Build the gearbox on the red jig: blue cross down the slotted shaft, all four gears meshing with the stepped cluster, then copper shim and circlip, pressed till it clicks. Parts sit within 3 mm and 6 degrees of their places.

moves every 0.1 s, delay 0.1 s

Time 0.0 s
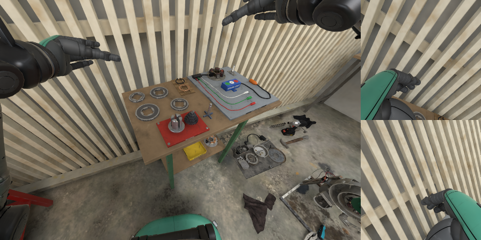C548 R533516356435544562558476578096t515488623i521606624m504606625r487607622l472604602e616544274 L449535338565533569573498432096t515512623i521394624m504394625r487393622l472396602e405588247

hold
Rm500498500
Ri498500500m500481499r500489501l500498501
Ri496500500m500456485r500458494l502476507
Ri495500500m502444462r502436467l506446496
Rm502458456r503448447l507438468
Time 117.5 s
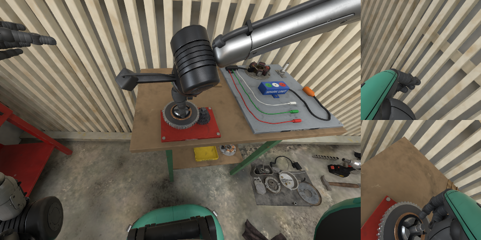C552 R501573315509600502486499599026t515518624i515576625m507544574r490540566l478539560e582497290 L419531327545533583588498453096t515512623i521394624m504394625r487393622l472396602e420595244

R500489500500497499500t500493500i500506500
R501480500501495498500t500488500i500512500e506492492
R505473500501493497500t500488500i500512500e512491488
R517473501501491497500e526496482
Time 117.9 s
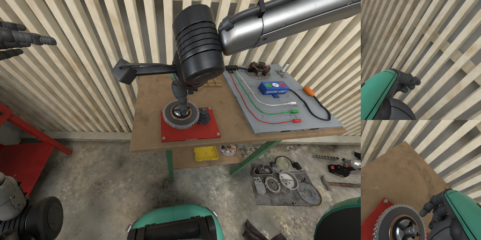C552 R501567315511599503481499598039t515510625i515584625m507544574r490540566l478539560e583495288 L419531327545533583588498453096t515512623i521394624m504394625r487393622l472396602e420595244

R530477503501489496500
R540484504501488496500
R544490505501488495500
R545493505501488495500
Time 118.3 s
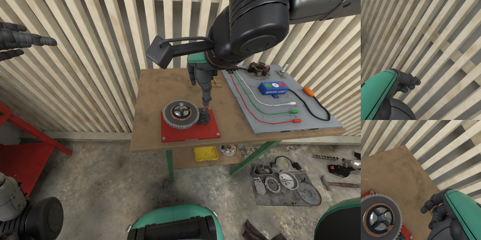C552 R515558317515599507465499594047t515505624i515589625m507544574r490540566l478539560e598497280 L419531327545533583588498453096t515512623i521394624m504394625r487393622l472396602e420595244

R544493505502488495500e541536470
R540494504502489496500
R533495504501491496500
R522496503500494497500
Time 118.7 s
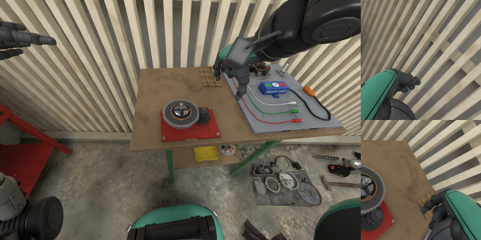C552 R532555320519597513450499586047t515504624i515589625m507544574r490540566l478539560e616511267 L419531327545533583588498453096t515512623i521394624m504394625r487393622l472396602e419595244

R513498501500496498500
R506499500
hold
hold
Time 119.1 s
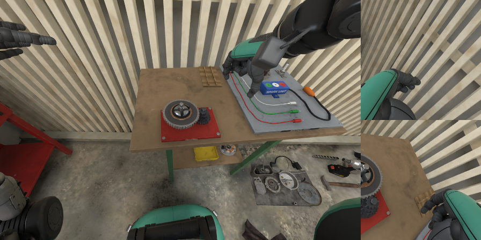C552 R538554321521597514445500584047t515504624i515589625m507544574r490540566l478539560e620517262 L419531327545533583588498453096t515512623i521394624m504394625r487393622l472396602e420595244

R500500500
hold
hold
hold
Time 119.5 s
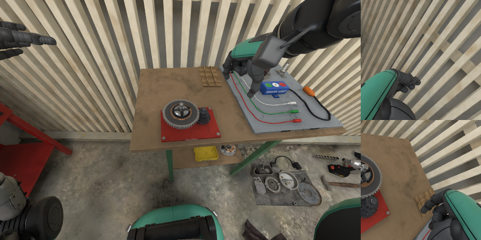C552 R538554321521597514445500584047t515504624i515589625m507544574r490540566l478539560e620517262 L419531327545533583588498453096t515512623i521394624m504394625r487393622l472396602e420595244

hold
hold
